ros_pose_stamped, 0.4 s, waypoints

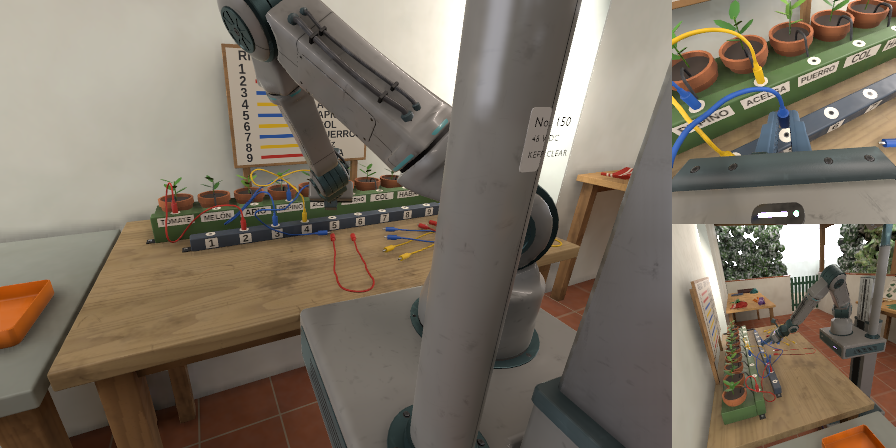R 619 20 92, 81 -30 -51, -34 -94 0, 13. Base. Camera -228 299 367, 88 -30 -36, -32 -95 1
pose: {position: {x: 0.6186, y: 0.0202, z: 0.0916}, orientation: {x: 0.855, y: -0.151, z: 0.488, w: 0.087}}
gripper: {position: 0.0127}
base: {forward: 0.0000, left: 0.0000, turn_left: 0.000}

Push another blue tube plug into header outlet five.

pose: {position: {x: 0.6183, y: 0.0193, z: 0.0593}, orientation: {x: 0.856, y: -0.151, z: 0.487, w: 0.087}}
gripper: {position: 0.0000}
base: {forward: 0.0001, left: 0.0000, turn_left: -0.001}
